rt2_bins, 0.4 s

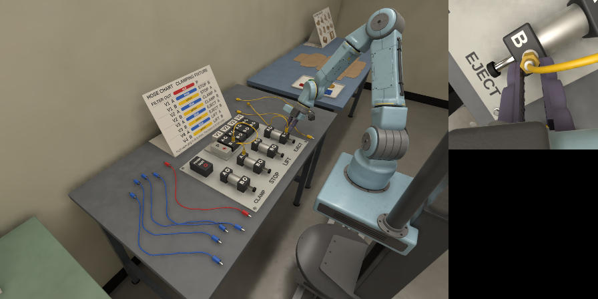R 423 -60 81, 21 49 -85, 94 -33 4, 14. Base. Camera 110 875 747, 46 -61 -64, -81 -59 -1

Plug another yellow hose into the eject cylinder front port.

0 128 128 118 128 128 128 255 128 128 128
